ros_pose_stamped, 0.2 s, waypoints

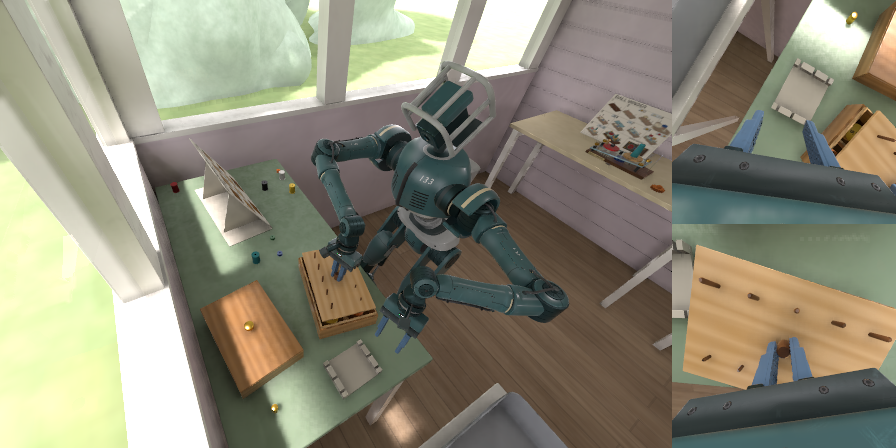R 462 95 113, 20 6 -98, 28 -96 0, 17. L 468 370 159, 37 11 -92, 30 -95 1, 56. Base. Camera 833 576 949, -41 -58 -70, -85 52 8
right_pose: {position: {x: 0.4621, y: 0.0946, z: 0.1131}, orientation: {x: -0.985, y: -0.142, z: -0.102, w: 0.016}}
right_gripper: {position: 0.0172}
left_pose: {position: {x: 0.4684, y: 0.3699, z: 0.1588}, orientation: {x: -0.969, y: -0.151, z: -0.196, w: 0.025}}
left_gripper: {position: 0.0559}
base: {forward: 0.0000, left: 0.0000, turn_left: 0.000}

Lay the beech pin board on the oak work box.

right_pose: {position: {x: 0.4621, y: 0.0936, z: 0.1051}, orientation: {x: -0.984, y: -0.144, z: -0.102, w: 0.016}}
right_gripper: {position: 0.0003}
left_pose: {position: {x: 0.4683, y: 0.3699, z: 0.1589}, orientation: {x: -0.969, y: -0.151, z: -0.196, w: 0.025}}
base: {forward: 0.0000, left: -0.0001, turn_left: 0.000}
